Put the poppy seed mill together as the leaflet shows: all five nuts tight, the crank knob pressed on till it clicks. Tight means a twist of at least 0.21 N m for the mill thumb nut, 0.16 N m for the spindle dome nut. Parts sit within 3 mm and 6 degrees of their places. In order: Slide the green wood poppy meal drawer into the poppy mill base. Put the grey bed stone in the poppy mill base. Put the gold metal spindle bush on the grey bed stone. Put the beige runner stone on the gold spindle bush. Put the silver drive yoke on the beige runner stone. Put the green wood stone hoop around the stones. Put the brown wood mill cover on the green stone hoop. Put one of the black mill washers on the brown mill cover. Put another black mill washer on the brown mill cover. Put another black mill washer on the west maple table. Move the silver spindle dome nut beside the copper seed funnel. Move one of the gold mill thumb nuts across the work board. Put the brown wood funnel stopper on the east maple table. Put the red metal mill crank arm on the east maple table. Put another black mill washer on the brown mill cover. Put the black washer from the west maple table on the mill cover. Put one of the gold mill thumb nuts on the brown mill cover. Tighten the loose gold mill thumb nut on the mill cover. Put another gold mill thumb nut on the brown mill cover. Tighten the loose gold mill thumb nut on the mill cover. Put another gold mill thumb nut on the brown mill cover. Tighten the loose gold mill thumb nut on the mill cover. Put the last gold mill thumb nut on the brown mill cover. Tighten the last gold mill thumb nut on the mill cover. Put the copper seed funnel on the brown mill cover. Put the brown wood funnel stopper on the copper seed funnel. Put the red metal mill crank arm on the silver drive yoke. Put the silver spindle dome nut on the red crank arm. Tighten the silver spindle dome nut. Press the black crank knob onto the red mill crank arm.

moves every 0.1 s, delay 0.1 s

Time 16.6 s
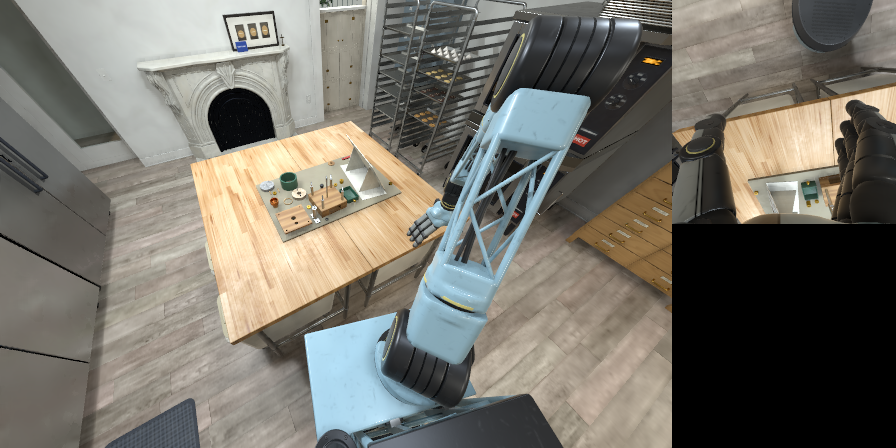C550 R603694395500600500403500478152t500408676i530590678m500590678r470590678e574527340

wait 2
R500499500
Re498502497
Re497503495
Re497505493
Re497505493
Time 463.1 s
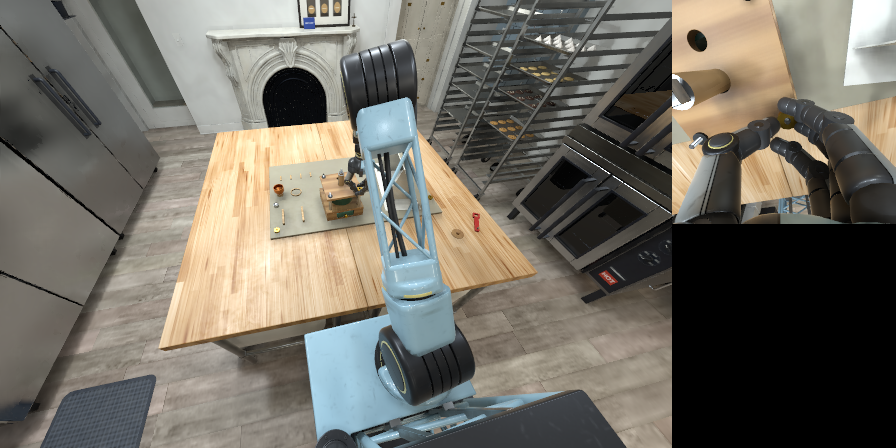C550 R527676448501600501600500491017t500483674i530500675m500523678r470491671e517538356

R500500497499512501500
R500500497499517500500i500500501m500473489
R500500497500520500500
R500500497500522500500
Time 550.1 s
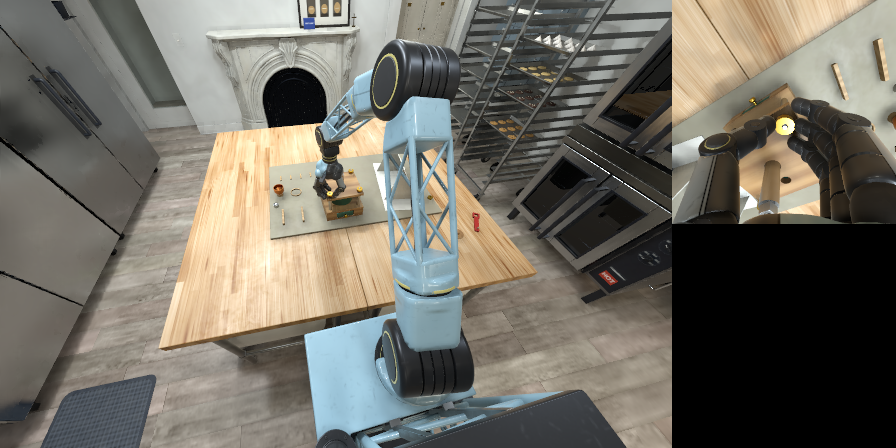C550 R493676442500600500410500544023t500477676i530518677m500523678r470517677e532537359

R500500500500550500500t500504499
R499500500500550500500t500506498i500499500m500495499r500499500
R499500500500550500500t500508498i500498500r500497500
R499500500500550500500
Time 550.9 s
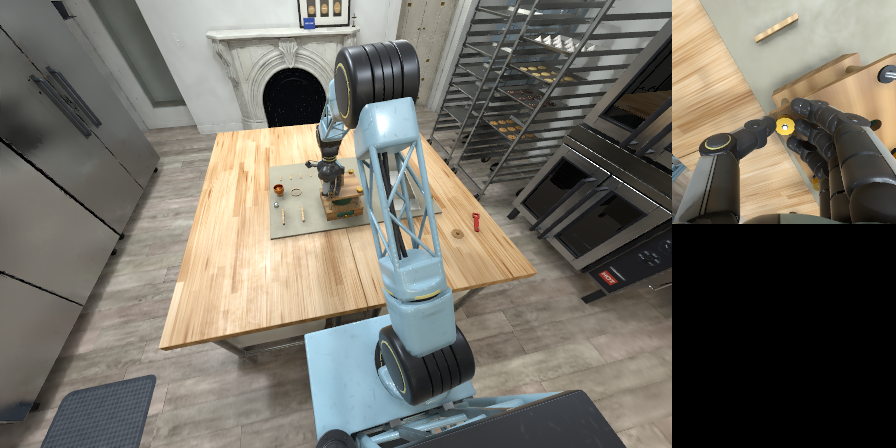C550 R492676441500600499537501593022t500478676i530517677m500523679r470516677e515536354

R500500500500550500500t500501500m500497499r500502501
R500501500500550499500i500502500
R499501500500550499500
R499500500500550500500r500501500
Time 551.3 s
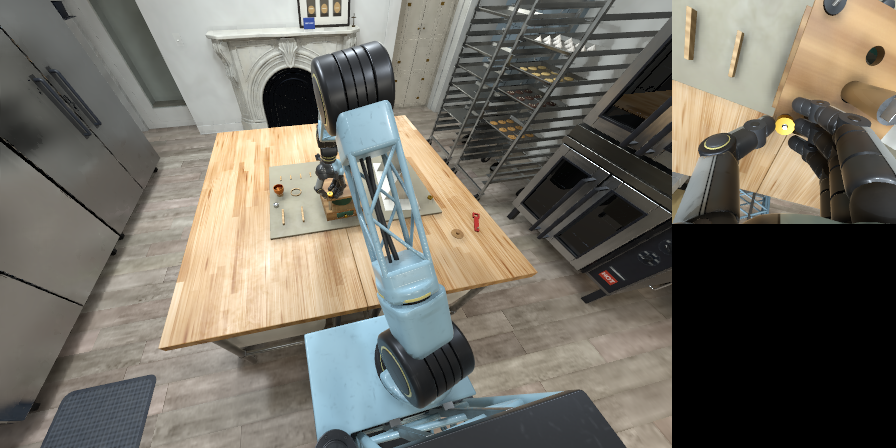C550 R493676442500600500590500544024t500477676i530519678m500523679r470518678e506537351

R500500500500550500500
R500501500500549500500m500497499
R499501500500548500500
R500500500500546500500m500496499
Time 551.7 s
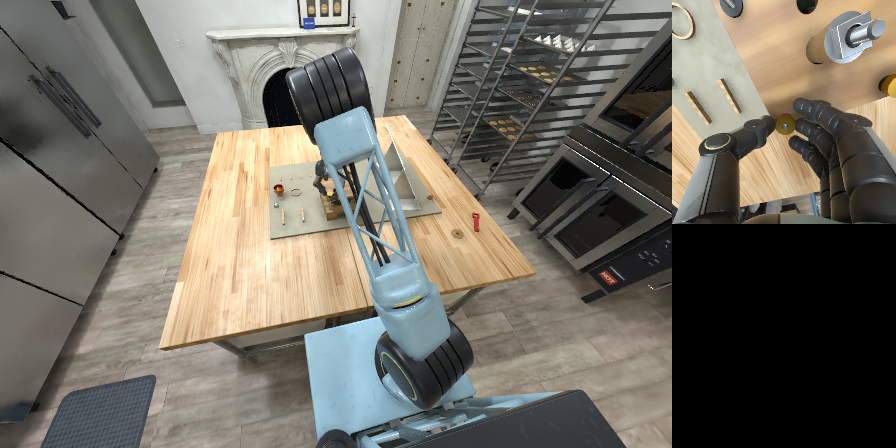C550 R493676442500600500596500472024t500477676i530520678m500524679r470519678e497539349

R500500500500539499500t500502499
R499501499500529499500
R499500499500516500500
R500500500i500499500r500499499
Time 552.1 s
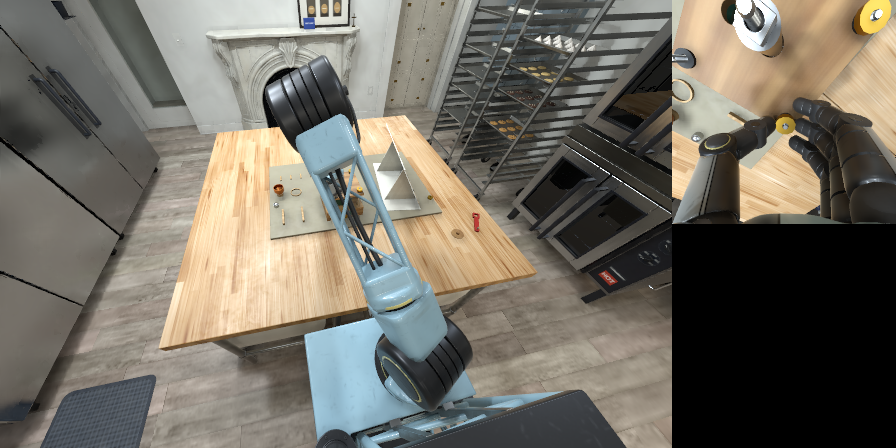C550 R493676442500600500570500428023t500477676i530520678m500524678r470519678e489542347

Rt500503499m500495499
hold
Rt500502499m500496499
R500500500500499500500t500501500m500499500
R500500499500497500500t500499500i500501500m500501500r500501500
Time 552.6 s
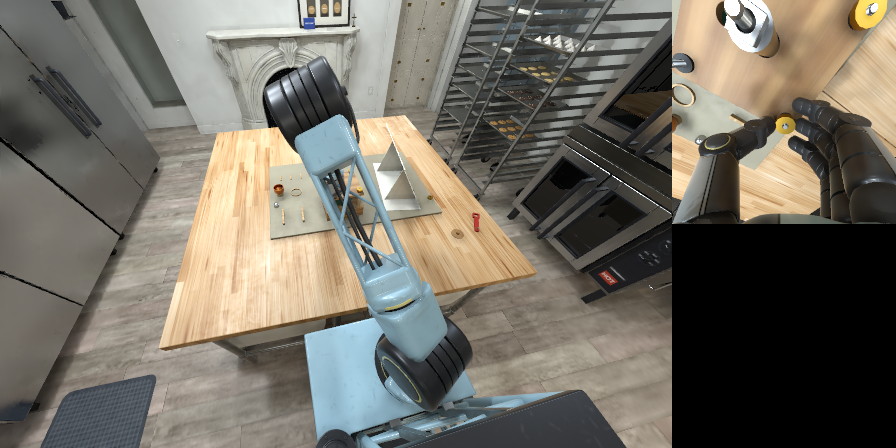C550 R493676442500600500569500427023t500477676i530519678m500524679r470518677e489542347

R500500499500494500500i500502500r500502500
R500500499500490500500t500498500m500501500
R501499499500485500500t500498500i500502500m500501500r500502501
R501499497500477500500t500496500i500504500m500504500r500504501
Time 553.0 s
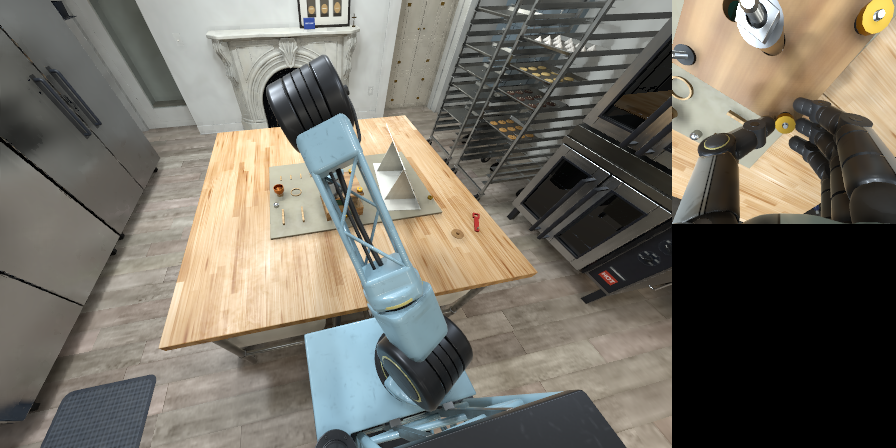C550 R492676442500600500575500434026t500476676i530520678m500525679r470519677e490542347

R501500496500465500500t500495500i500506500r500507500
R501500496500456500500m500502499r500506500
R502499497500452500500m500499499
R502499497500451500500
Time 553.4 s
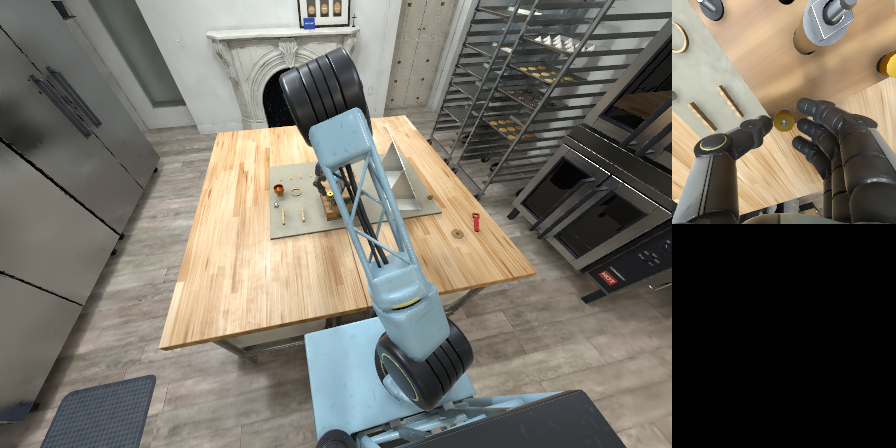C550 R493676440500600500597500476034t500472676i530525678m500528679r470525678e496539348

R502500498500451500500r500501500
R503500500500452501500
R504500501500452501500
R504500502500451500500
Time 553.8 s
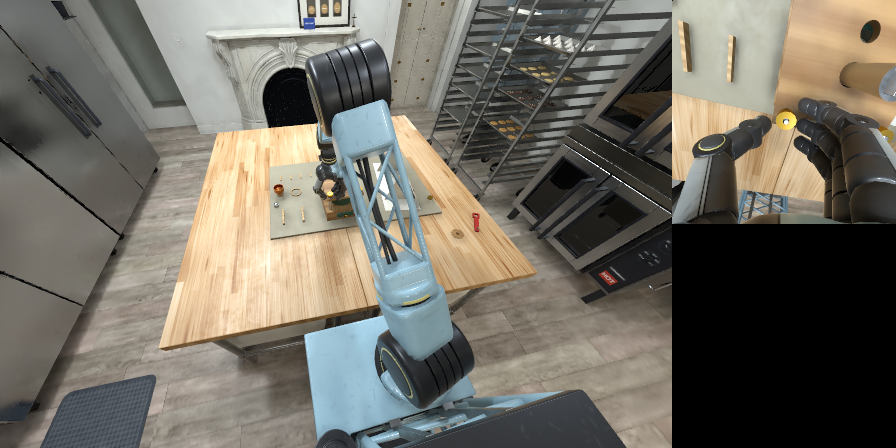C550 R493676440500600500589500546033t500471676i530527678m500527678r470526678e505536350

R503499503500451500500
R502499504500451500500
R503500504500452500500
R502500503500452500500
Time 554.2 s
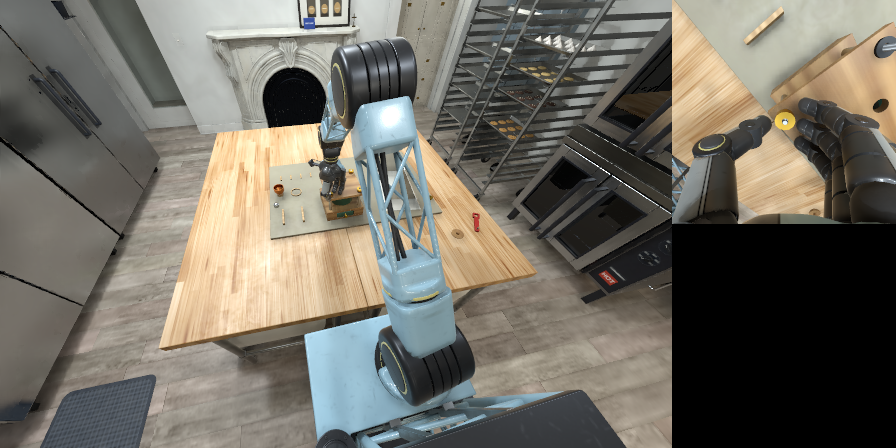C550 R495676441500600500535500594033t500471676i530527678m500527678r470527678e515535353

R501500503500451500500
R500500504500451500500
R499500504499451500500
R498500504499452500500
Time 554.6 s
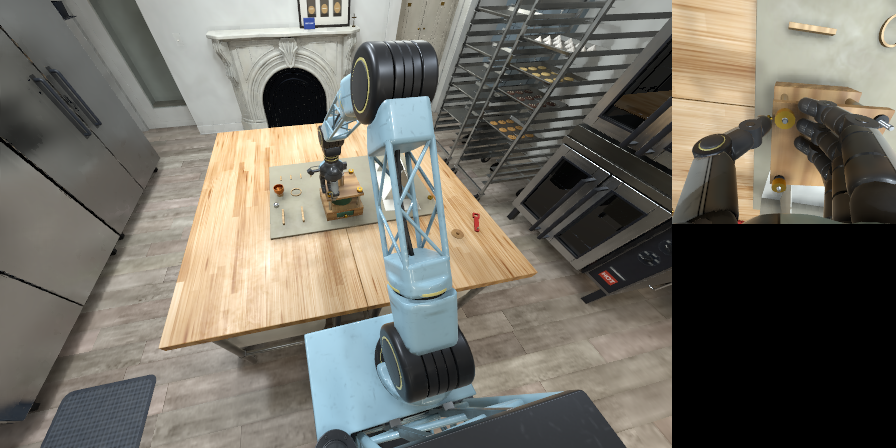C550 R495676442500600500465500594033t500471676i530527678m500527678r470527678e523536356

R498500503500452501500
R498500502500451501500
R498499502500451500500
R496500502500451500500
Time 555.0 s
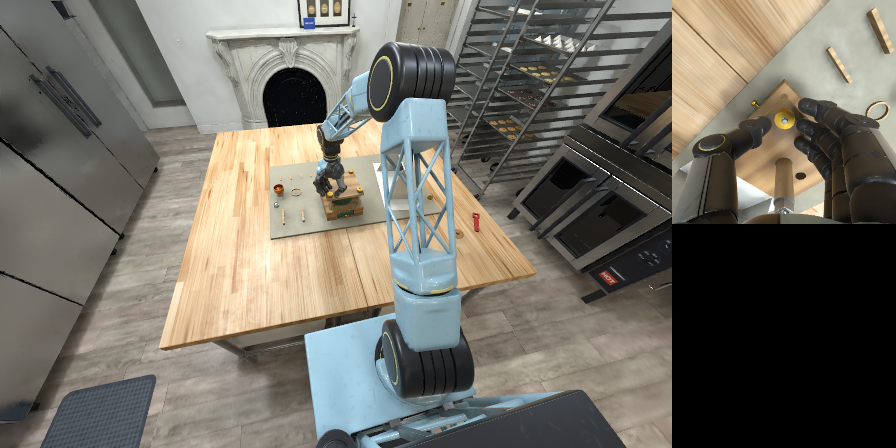C550 R494676444500600500411500547033t500471676i530527678m500527678r470527678e532538360

R496500501500452501500
R497500500500452501500
R497500499501451500500
R496500498501451500500
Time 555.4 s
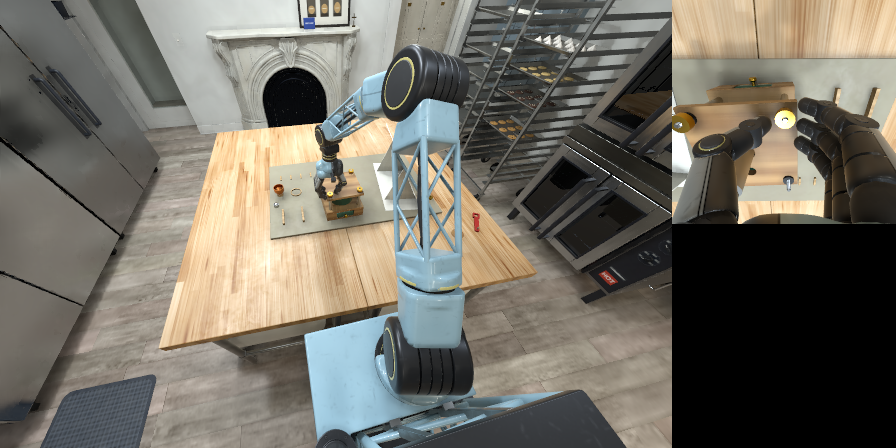C550 R492676444500600500403500476033t500471676i530527678m500527678r470527678e539541363

R496500497500451500500
R498500498500452500500
R498500497500452500500
R498500497500456500500
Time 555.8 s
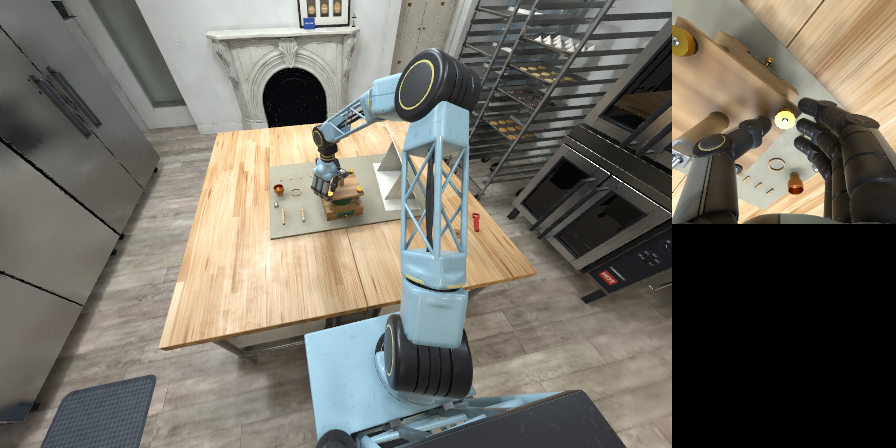C550 R491676443500600500443500418033t500471676i530527678m500527678r470527678e547543365

R499500497500463501500e519509506
R500500498500476501500
R501500499500490500500
R499500499
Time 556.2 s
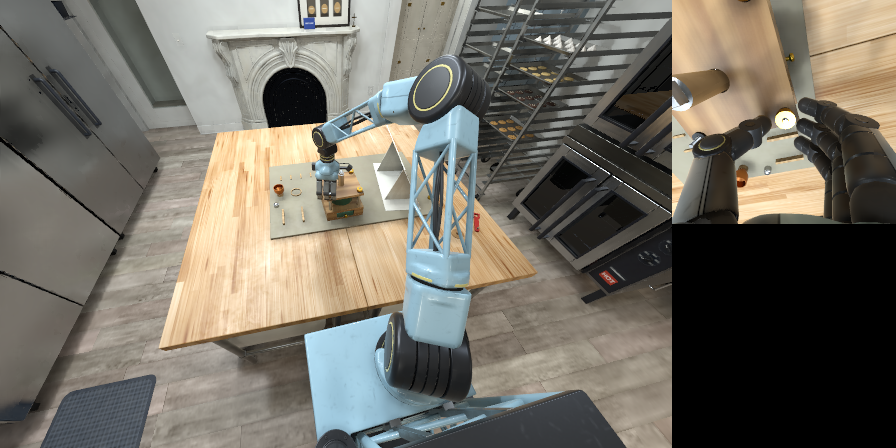C550 R490676442500600500493500400033t500471676i530527678m500527678r470527678e554547367

R499500500500500500500
hold
hold
hold
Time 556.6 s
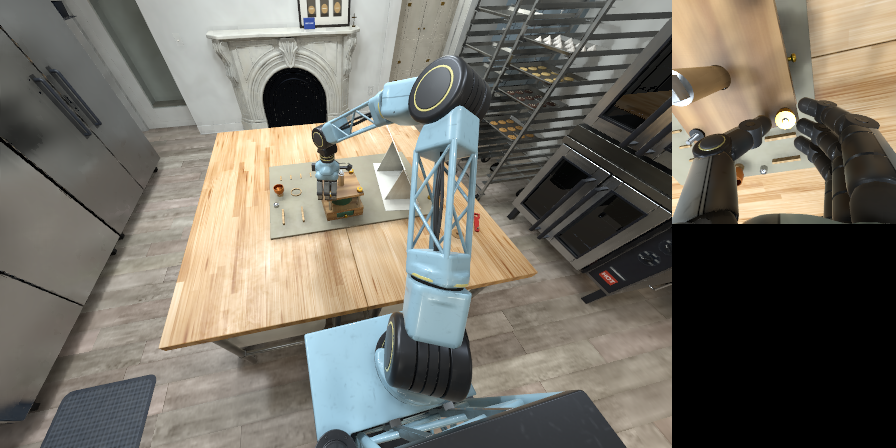C550 R490676442500600500496500400033t500471676i530527678m500527678r470527678e554547367

Rt500501500
R500500499t500504500i500497500m500497500r500497500
Rt500505500i500496500m500495500r500496500
R500500500500501500500t500505500i500496500r500496500
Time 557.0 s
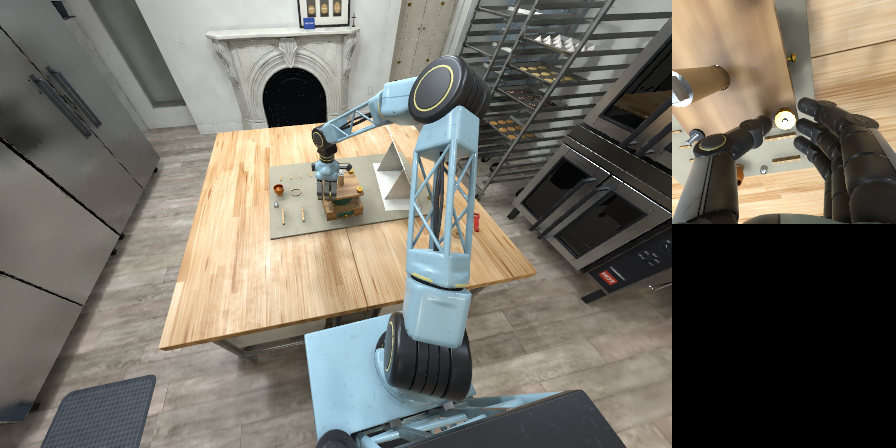C550 R490676442500600500495500400030t500473676i530525678m500526678r470525678e554547367

R500500500t500505500i500496500m500495500r500496500
Rt500505500i500496500m500495500r500496500
R500500500500501500500t500505500i500496500m500495500r500496500
R500500500t500500499i500496500m500501500r500496500
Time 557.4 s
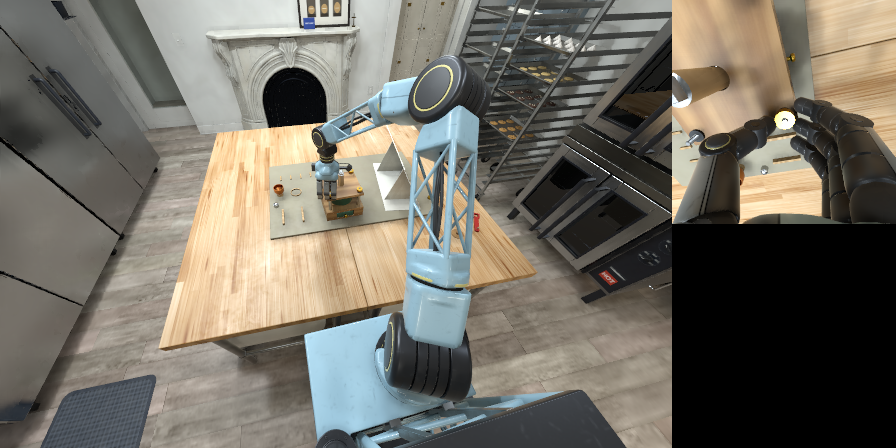C550 R490676442500600500494500400021t500478676i530520678m500521678r470520678e554547367

Rt500499499i500496500r500496500
Ri500496500r500496500
R500500500500501500500i500496500r500496500
R500500500500502500500t500499500i500496500r500496500
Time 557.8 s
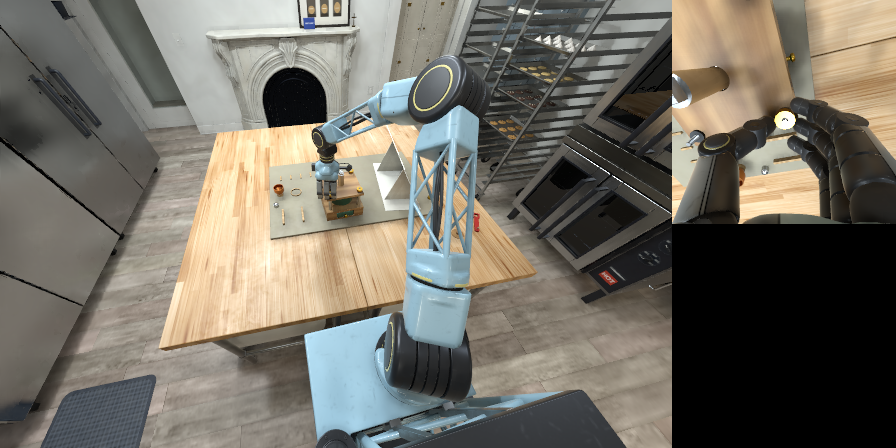C550 R490676442500600500493500400023t500477675i530516678m500523678r470516678e554547367

R500500500500504500500i500496500r500496500
R500500500500509500500i500496500r500496500
R500500501500516500500i500496500r500496500
R501500502500529500500i500496500r500495500
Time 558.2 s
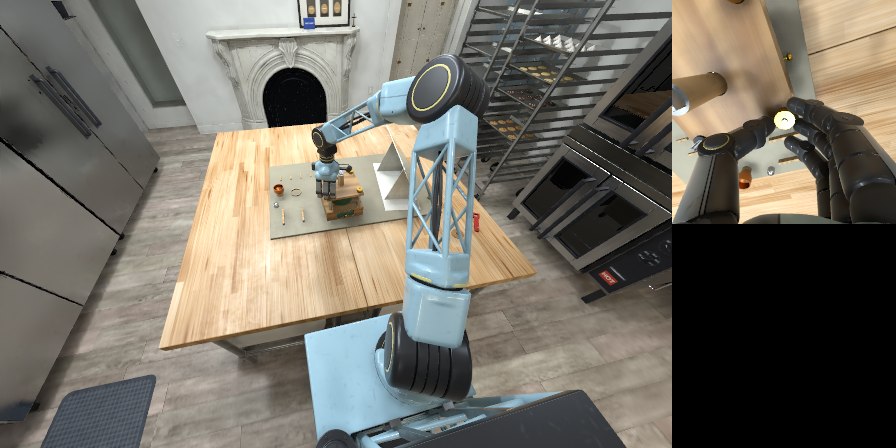C550 R490676442500600500483500401023t500476675i530511678m500523678r470511678e553546367

R502499503499541500500t500504499i500499499m500497499r500498499
R502499503500548500500t500515495i500494497m500491497r500494497
R502500503500550500500t500525489i500489494m500485495r500489494
R503500502500550500500t500527487i500487494m500483494r500488494
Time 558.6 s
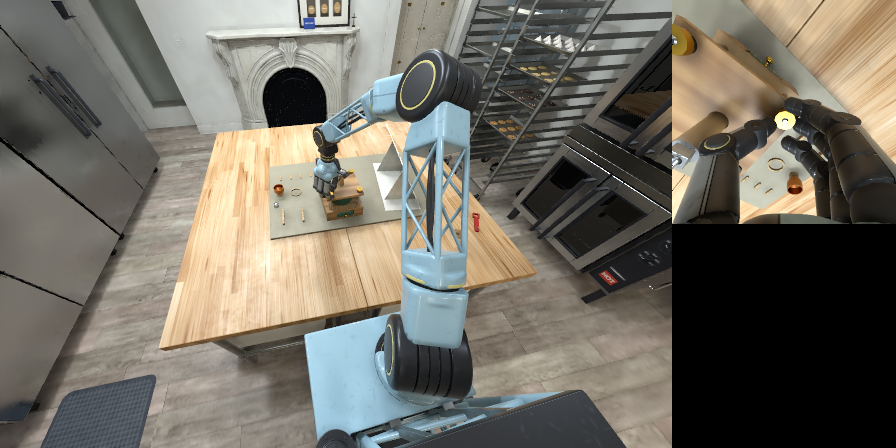C550 R491676443500600500430500429019t500479675i530508677m500522678r470506676e547543365

R503499501500550500500i500490496m500483494r500492497
R502499500500550499500t500524489i500493498m500481494
R502499499499550499500m500480493
R502499499500550500500
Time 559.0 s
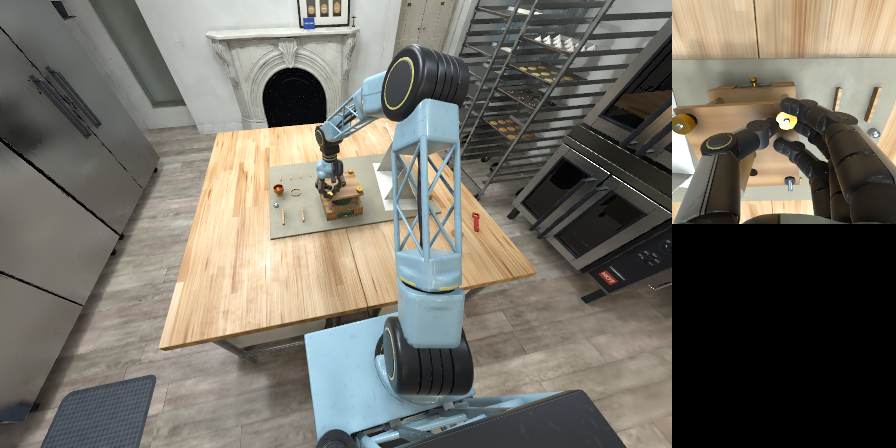C550 R493677444500600500400500495017t500482674i530503675m500522678r470496672e538540362

R501499498500550500500
R501499498500550499500
R500499498500551499500
R500499497500551499500
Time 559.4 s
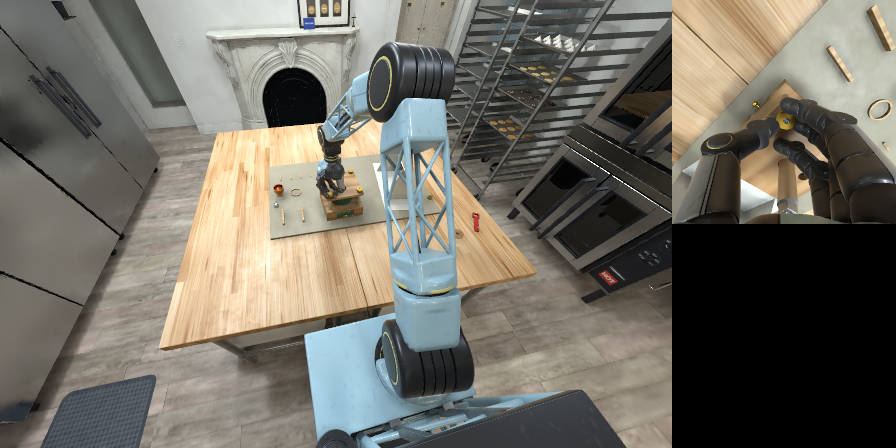C550 R495677443500600500423500564017t500482674i530503675m500522678r470496672e530538359

R499499497500550500500
R499499497500550500500
R498499497500550500500
R498499498500549500500
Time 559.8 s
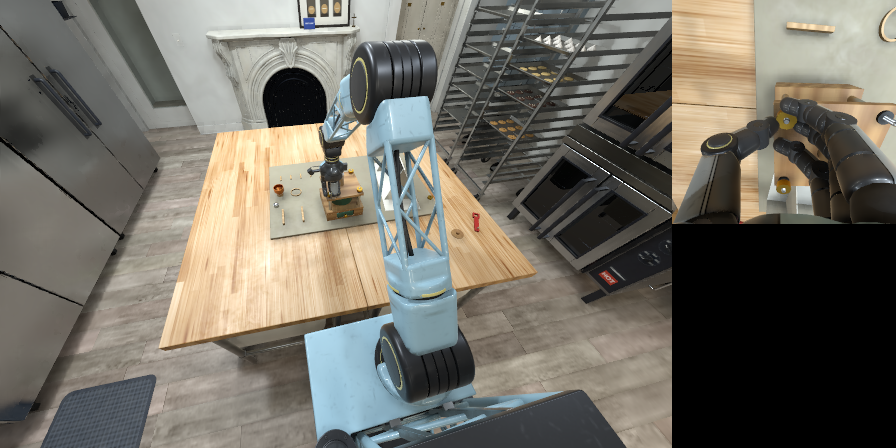C550 R495677441500600500487500599017t500482674i530503675m500522678r470496672e522536356

R497499498499546500500
R497499499499540500500
R498499500500530499500
R499499500500516499500i500495498
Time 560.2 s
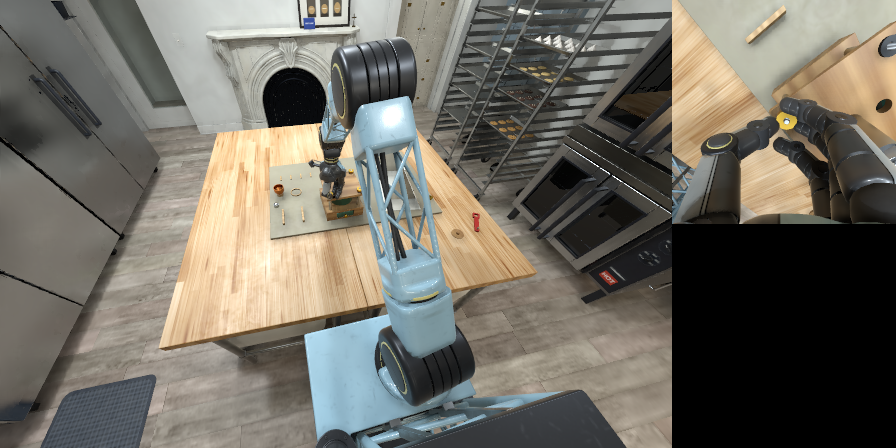C550 R495677440500600500548500588017t500482674i530503675m500522678r470496672e513535353

hold
R500499502m500478492
hold
hold
hold
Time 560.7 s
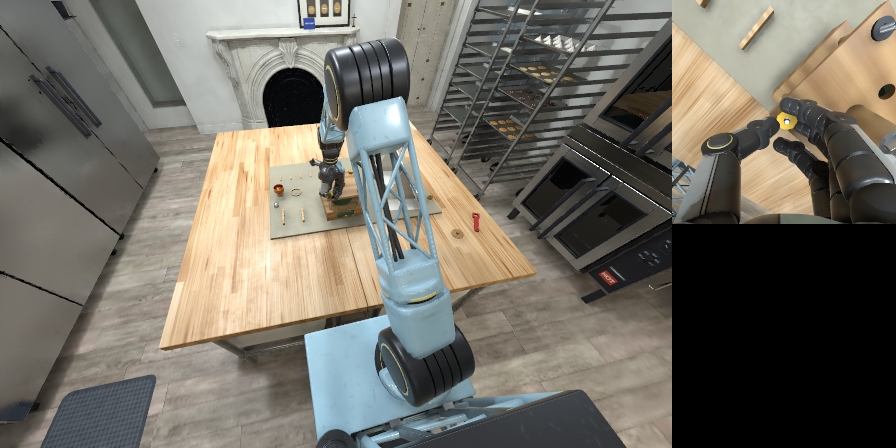C550 R494677440501600500556500583017t500482674i530503676m500523678r470496672e511536352

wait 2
R500499501500505501500
R499499501500512501500
R499499500500520500500i500496499
R498499499500525500500
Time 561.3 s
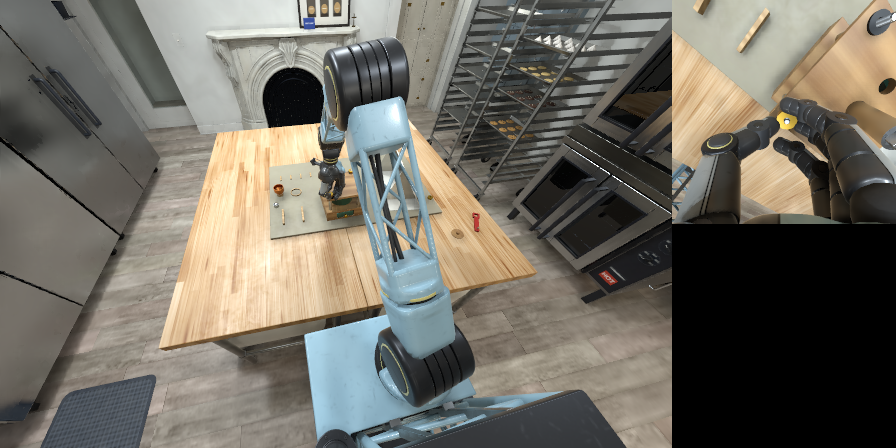C550 R494677440500600500563500578017t500482674i530503676m500523678r470496672e510535351

R498499499500528500500
R498499499499529500500
R498499498499529500500
R498499498500528500500t500519491i500497499m500479492r500501501
